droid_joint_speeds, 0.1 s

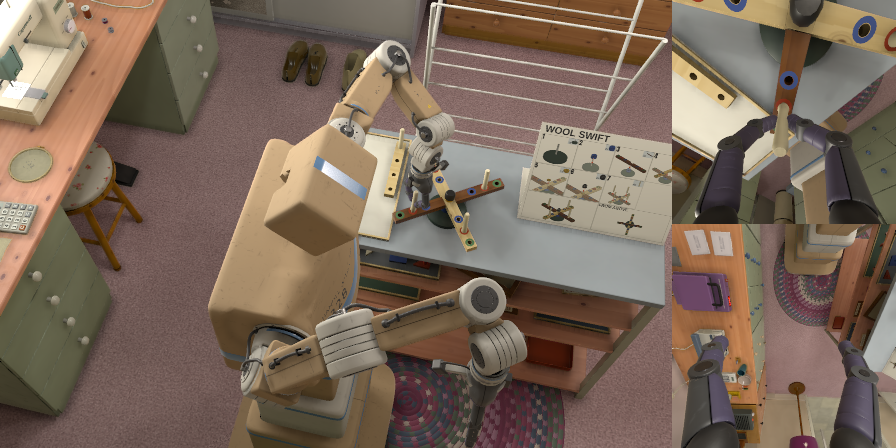R joints 155 5 -144 72 -85 71 36, 390 -242 555, 3 0 -100, 0 100 0, 126, tips 0 -74 146, 0 74 147. L joints 75 85 -106 123 -65 -17 -100, 201 457 114, -3 1 -100, 71 -70 -3, 6, tips 0 10 145, 0 -13 146. Torso joints 613. Base. Camera 246 -703 1793, -12 52 -84, 97 23 0

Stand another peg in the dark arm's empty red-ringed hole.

[0.01, -0.01, 0.00, 0.00, 0.00, 0.01, 0.00, 0.00, 0.000, 0.000, 0.000, 0.000, 0.000, 0.000, -0.14, 0.06, 0.07, 0.09, 0.10, -0.16, -2.23, 1.00, 0.000, 0.000, 0.000, 0.000, 0.000, 0.000, -0.001, 0.000, 0.000, 0.00]
